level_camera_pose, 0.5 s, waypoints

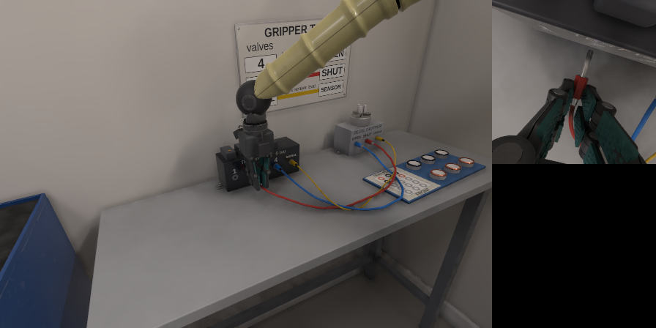R 8 374 633, 0 100 0, 92 0 40, 13. Base. Camera 1311, -3 45 89, 100 8 0
R502594408500600500592500540013 B500500500

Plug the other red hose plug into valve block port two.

R500593413500600500592500540000
